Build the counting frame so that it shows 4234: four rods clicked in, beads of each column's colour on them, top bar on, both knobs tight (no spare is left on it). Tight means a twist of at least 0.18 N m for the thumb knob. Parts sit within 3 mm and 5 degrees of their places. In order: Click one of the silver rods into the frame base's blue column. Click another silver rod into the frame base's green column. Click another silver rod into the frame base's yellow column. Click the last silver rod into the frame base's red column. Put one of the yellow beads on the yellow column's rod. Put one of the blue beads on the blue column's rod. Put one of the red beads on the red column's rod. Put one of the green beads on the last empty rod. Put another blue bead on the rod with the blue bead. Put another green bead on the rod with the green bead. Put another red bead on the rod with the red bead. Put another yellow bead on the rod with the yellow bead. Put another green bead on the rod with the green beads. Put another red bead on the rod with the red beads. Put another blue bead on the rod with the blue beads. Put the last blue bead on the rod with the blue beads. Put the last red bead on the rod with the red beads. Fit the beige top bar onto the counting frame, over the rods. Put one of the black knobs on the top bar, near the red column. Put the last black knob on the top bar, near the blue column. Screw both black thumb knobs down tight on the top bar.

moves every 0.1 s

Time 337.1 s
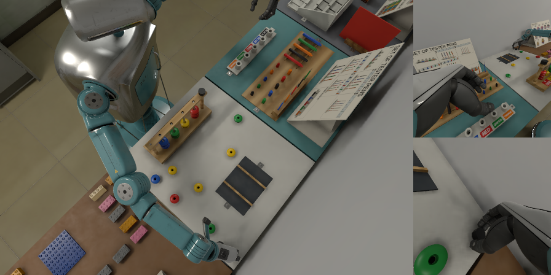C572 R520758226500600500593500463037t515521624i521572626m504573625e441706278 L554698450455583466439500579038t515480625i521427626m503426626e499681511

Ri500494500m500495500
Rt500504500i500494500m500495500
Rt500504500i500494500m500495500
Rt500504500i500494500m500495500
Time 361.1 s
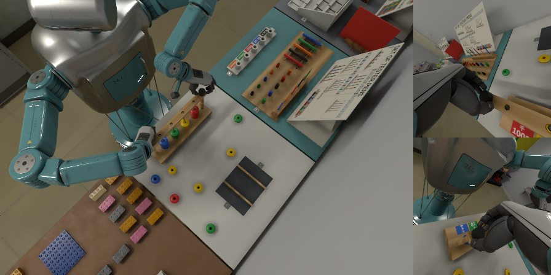C572 R450717319501600501501499600032t515524625i522570626m504570625e381674287 L498717371500600500406500467033t515477624i521430625m504430625e505643425

R500501501499444500500 L500501501500444500500e482499468
R500500500499452500500 L500500500500452500500
R500500500499462500500 L499500500500463500500
R500501499498477501500 L499500500500478500500
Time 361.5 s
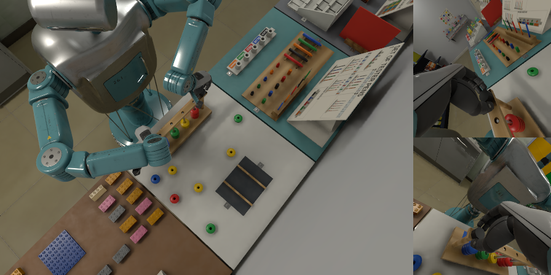C572 R450717319501600501441499581032t515524625i522570626m504570625e398674292 L498717371500600500444500417033t515477624i521430625m504430625e500644415

R500501499498491501500 L500500500
L500500500500499500500
hold
Rt500503500i500498500m500498500 Lt500498500m500502500
R500500501t500506500i500494500m500495500 Lt500495500i500504500m500505500
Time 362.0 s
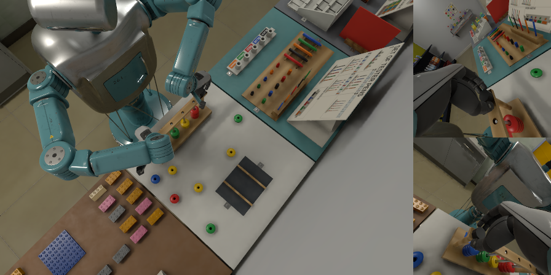C572 R450717319500600500438500579031t515524625i521570626m504570625e400674293 L498717371500600500447500415032t515477624i521430625m504430625e500644414

R500499501500501500500t500506500 L501501500500501500500t500495500m500505500
Rt500503500i500494500m500495500 Lt500495500i500504500m500505500
R500500500500502500500t500501499i500494500m500495500 L500500501500501500500t500501500i500504500m500505500
Ri500499500m500495500 L500500501500502500500t500501500i500504500m500505500
